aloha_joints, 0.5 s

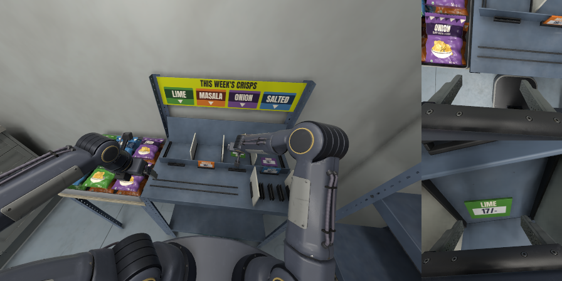R joints -16 49 -2 92 -75 27 -100, 625 -98 911, 57 -6 -82, 10 100 0, 100. L joints -43 -24 -37 124 -39 65 17, 319 308 1068, 27 -1 -96, -1 -100 1, 102. Torso joints 526. Base. Camera 54 10 1543, 71 7 -70, 10 -99 0
[-0.742, -0.412, -0.644, 2.170, -0.673, 1.132, 0.292, 0.93, -0.285, 0.859, -0.043, 1.604, -1.301, 0.477, -1.748, 0.91, 0.526, 0.000, 0.000, 0.000]

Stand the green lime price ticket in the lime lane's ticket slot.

[-0.701, -0.473, -0.824, 1.988, -0.693, 1.304, -0.010, 0.93, -0.303, 0.872, -0.080, 1.596, -1.283, 0.450, -1.757, 0.91, 0.526, 0.000, 0.000, 0.000]
